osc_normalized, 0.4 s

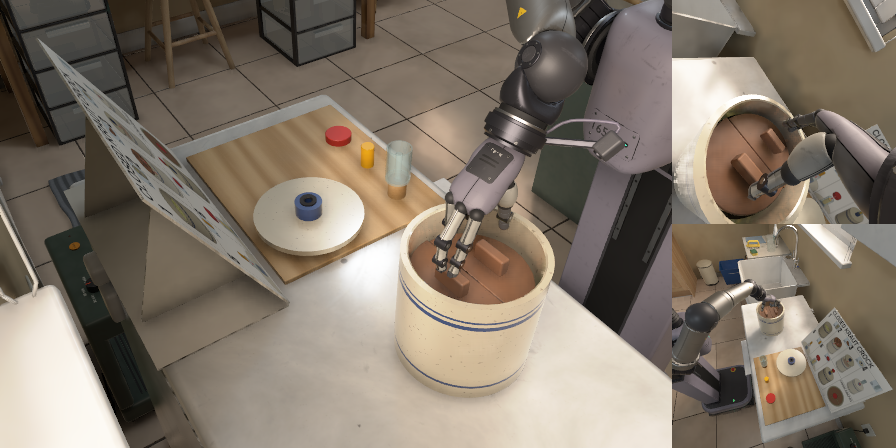R 490 119 179, 0 0 -100, 98 21 0, 81, tips 12 -11 103, 20 88 105, 6 90 105, -9 34 55. Base. Camera 875 481 684, -36 -64 -68, -86 51 -2

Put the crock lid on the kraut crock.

[0.054, -0.288, 0.134, -0.001, -0.001, 0.055, -0.48, 0.000, 0.101, 0.003, -0.002, -0.085, 0.004, -0.006, -0.074, -0.005, 0.000, 0.000, 0.000, 0.000, 0.000, 0.000]
